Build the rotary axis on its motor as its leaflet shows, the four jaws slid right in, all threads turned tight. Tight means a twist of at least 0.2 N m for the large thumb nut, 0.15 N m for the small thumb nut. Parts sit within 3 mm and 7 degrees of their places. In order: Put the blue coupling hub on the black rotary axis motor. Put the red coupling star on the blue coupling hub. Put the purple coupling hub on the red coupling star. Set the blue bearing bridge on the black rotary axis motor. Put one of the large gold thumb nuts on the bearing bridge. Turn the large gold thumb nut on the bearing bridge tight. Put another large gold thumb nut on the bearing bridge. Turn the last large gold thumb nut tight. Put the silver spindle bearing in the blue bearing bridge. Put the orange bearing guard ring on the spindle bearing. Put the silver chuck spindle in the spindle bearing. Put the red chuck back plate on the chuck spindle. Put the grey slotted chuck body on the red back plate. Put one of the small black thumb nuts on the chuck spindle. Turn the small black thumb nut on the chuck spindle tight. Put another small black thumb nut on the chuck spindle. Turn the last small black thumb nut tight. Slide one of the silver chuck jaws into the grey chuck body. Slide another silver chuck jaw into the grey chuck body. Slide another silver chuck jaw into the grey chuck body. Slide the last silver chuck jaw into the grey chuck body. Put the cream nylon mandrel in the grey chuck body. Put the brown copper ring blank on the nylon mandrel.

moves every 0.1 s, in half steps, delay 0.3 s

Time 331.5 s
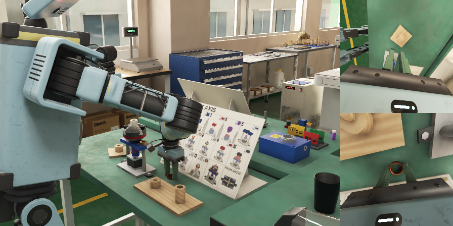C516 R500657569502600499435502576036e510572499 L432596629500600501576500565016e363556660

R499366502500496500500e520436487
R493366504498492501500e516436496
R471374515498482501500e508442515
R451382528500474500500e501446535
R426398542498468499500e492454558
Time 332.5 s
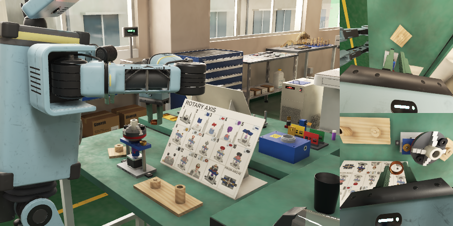C516 R480600581502600499415502553036e513544512 L431596629500600501576500565016e363556660

R458512524502482501500
R483512510
R496508501
hold
hold
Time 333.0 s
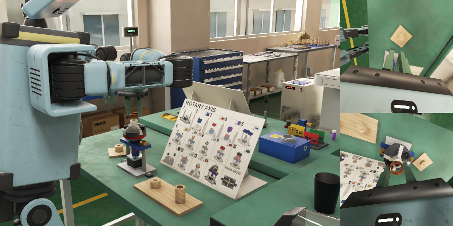C516 R464599590502600499406502534036e506544526 L431596629500600501576500565016e363556660

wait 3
R500502500
R500506500
R500510500
R498510499
R498510499
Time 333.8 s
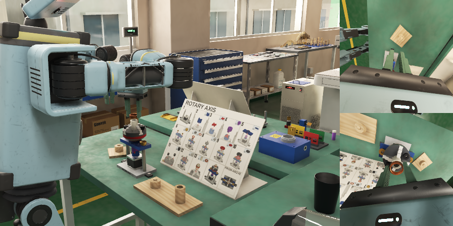C516 R463600590502600500406502534036e506545526 L432596629500600501576499565016e363556660

R498510499
R500510500
R499510502
R499510502
R500510500
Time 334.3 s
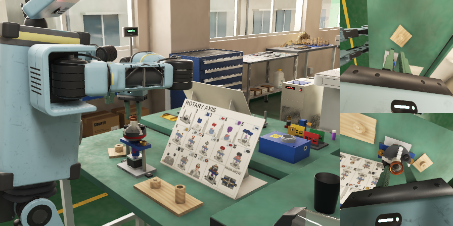C516 R463603590502600500406502534036e506546526 L431596629500600501576499565016e363556660

R500510500
R500510500
R500510500
R500510500
R500510500
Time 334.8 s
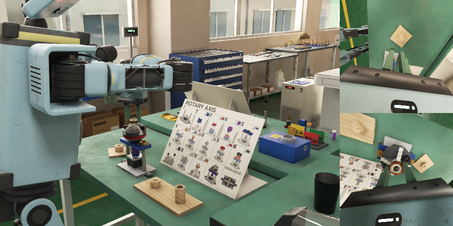C516 R463606590502600500406502534036e506548526 L432596629500600501576499565016e363556660

R500510500
R500508500
hold
R500500500
hold
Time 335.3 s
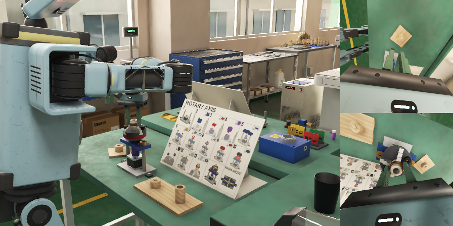C516 R463608590502600500406502534036e506549526 L432596629500600501576499565016e363556660

hold
L500498500
hold
hold
R500500500500500500510
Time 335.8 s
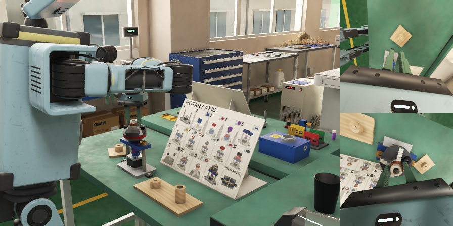C516 R463608590502600500406502534036e506549526 L431595629500600501576499565016e363556660

R500500500498500499509
hold
hold
hold
R500484500
R499464498500500500508
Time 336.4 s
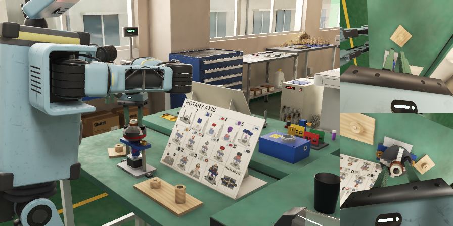C516 R463608590502600499406502534045e506549526 L432595629500600501576499565016e363556660

R487442478
R471430448500500500511
R459430424
R454440412499500502506
R456460417e513474477
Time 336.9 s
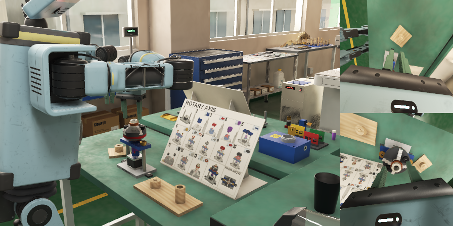C516 R461599587502600499406502534058e506546526 L432596629500600501576500565016e363556660

R463478430498500499500
R475494454
R487506478
R494510492
hold
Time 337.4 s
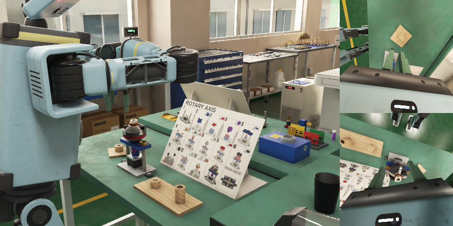C516 R450587567502600500406502534064e510538519 L432596629500600501576500565016e363556660

hold
hold
hold
hold
hold
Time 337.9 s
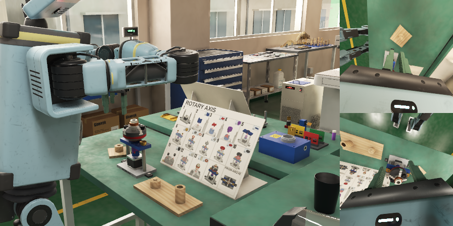C516 R449589565502600499406502534064e510539519 L431595629500600501576499565016e363556660

hold
hold
hold
hold
hold
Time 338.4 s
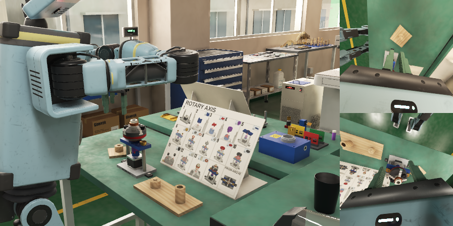C516 R449589565502600499406502534064e510539519 L432595629500600501576499565016e363556660

done
